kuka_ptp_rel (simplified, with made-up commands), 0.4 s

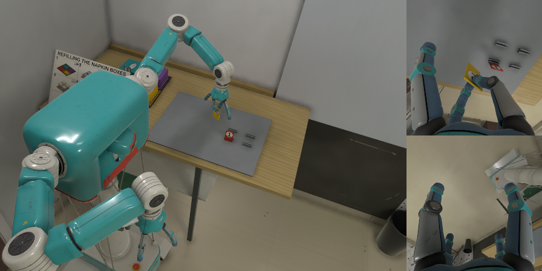R joints 89 69 -60 108 -72 103 143, 417 -260 1136, 0 0 -100, -15 99 0, 126, tips 0 -73 124, 73 0 123, 0 73 123, -72 0 123. L joints 62 116 -72 122 -76 72 87, 298 504 1005, -1 0 -100, 40 92 0, 0, tips 0 6 123, 83 0 118, 0 -7 123, -83 0 118. Torso joints 467. Base. Camera 689 -662 2023, -25 67 -70, 89 44 9

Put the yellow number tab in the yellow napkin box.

R: PTP_REL {A1 0.00, A2 -0.03, A3 0.00, A4 0.07, A5 0.00, A6 -0.03, A7 0.09}
R: GRIP(125.7)
L: PTP_REL {A1 -0.09, A2 0.35, A3 -0.11, A4 0.20, A5 0.04, A6 -0.21, A7 -0.19}
SET_base({forward -27.2, left -5.9, turn_left 4.91})
